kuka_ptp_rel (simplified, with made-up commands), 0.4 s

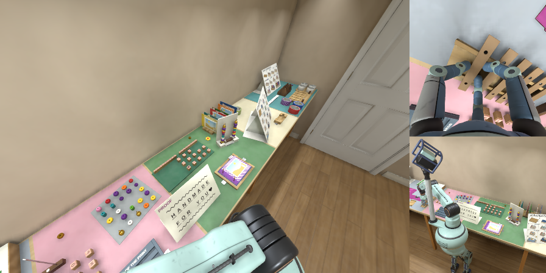R joints -67 65 59 -7 53 70, 235 615 17, 0 1 -100, 100 2 0, 25, tips 0 -24 146, 16 10 146, -17 11 146. Torso joints 302. Base. Camera 28 149 741, 51 -54 -67, -73 -69 0

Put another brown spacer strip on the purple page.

PTP_REL {A1 -0.04, A2 -1.00, A3 0.68, A4 0.04, A5 0.30, A6 -0.01}
GRIP(22.0)
